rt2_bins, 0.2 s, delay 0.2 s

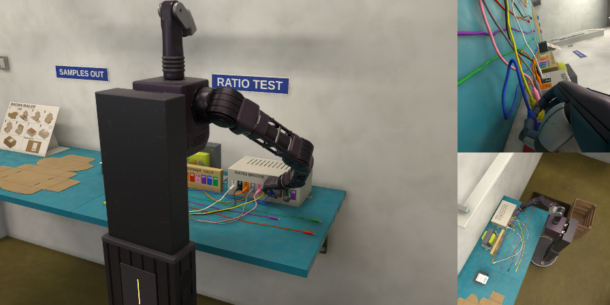R 549 -110 41, 54 24 -81, -9 97 23, 1, tips 19 29 90, 16 47 92, 5 38 53, -9 36 47, -18 35 42. Base. Camera -936 -717 724, 84 46 -30, 48 -88 0

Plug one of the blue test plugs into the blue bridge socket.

0 128 128 128 128 128 128 235 127 124 128 128 132 128 128 128 128 128 128 128 128 128 128 128 128 128
